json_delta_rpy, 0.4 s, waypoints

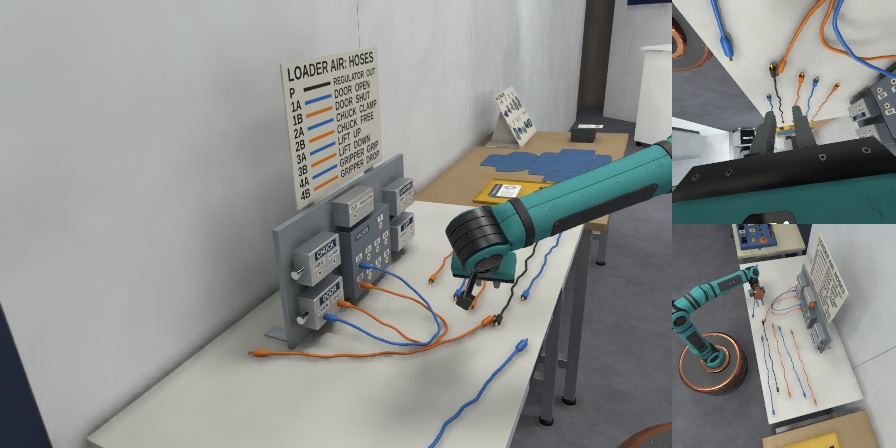R 503 274 142, 24 -66 -71, 94 35 0, 24. Camera 63 1135 650, 66 -66 -36, -73 -68 -8

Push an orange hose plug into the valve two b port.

{"arm": {"position": {"x": 2.2, "y": -11.4, "z": -46.4}, "rotation": {"roll": -0.2, "pitch": 0.2, "yaw": -30.5}}}
